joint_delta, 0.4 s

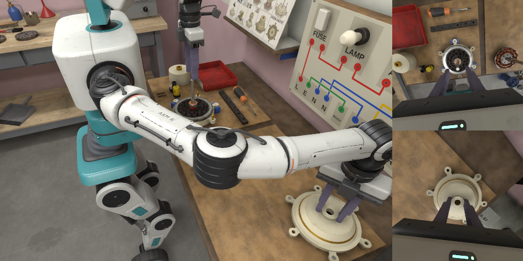R joints 98 66 -103 59 -84 86 -40, 492 -573 67, 1 0 -100, 54 -84 0, 39. L joints 129 12 -100 106 127 -80 85, 325 -7 215, 0 0 -100, -2 -100 0, 50. Torso joints 360. Base. Camera 68 -761 649, 25 70 -67, 94 -35 -2

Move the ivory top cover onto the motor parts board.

R500498499500496501503519 B500500500
